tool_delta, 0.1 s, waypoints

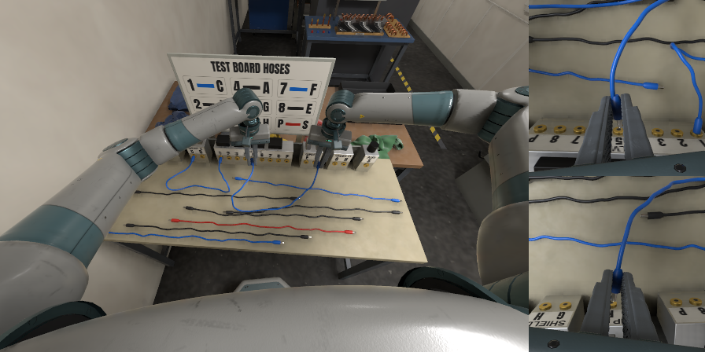R 210 603 460, 0 100 0, -97 0 25, 12. L -49 608 475, 0 100 -1, -99 0 -11, 12. Base. Head -5 56. Camera 763, 0 83 56, 100 0 0

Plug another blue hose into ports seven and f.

R465489556500500488488 L480428554501499512488 B500500500 E502499
